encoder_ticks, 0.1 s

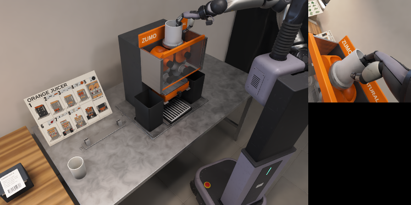R joints 141 4 76 90 98 35 -126, 424 263 1286, 24 31 -92, 60 70 39, 21, tips 12 22 104, 17 56 105, 3 57 105, -11 59 102. Torso joints 832. Base. Camera -525 791 1775, 69 -27 -68, -37 -93 0
3652,2089,2917,3077,3162,2445,609,21,12,22,104,17,56,105,3,57,105,-11,59,102,832,0,0,2048

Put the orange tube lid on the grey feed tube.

3653,2091,2924,3071,3171,2453,597,22,13,22,104,17,56,105,3,57,105,-11,57,102,832,0,0,2048
